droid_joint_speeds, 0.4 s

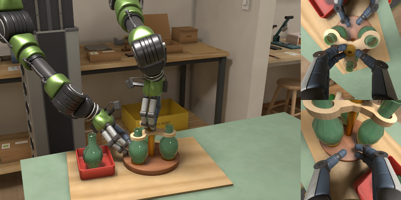R joints -15 11 54 59 -57 6, 570 29 45, 68 42 -61, 66 -71 25, 20, tips 0 -19 145, 12 18 147, -12 18 147. L joints -17 41 35 -18 -104 -34, 622 82 133, 6 -10 -99, -63 77 -11, 20, tips 0 18 145, 12 -18 146, -12 -19 146. Torso joints 841. Base. Camera 1417 -418 561, -79 49 -35, 53 85 1

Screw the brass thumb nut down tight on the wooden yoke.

[0.00, 0.00, 0.00, 0.00, 0.00, 0.00, 0.79, 0.000, 0.000, 0.000, 0.000, 0.000, 0.000, 0.000, 0.000, 0.000, -0.06, -0.37, 0.65, -0.44, 0.68, -1.72, 0.96, 0.000, 0.000, 0.000, 0.000, 0.000, 0.000, 0.000, 0.000, 0.000, 0.000, 0.000, 0.000, 0.000]
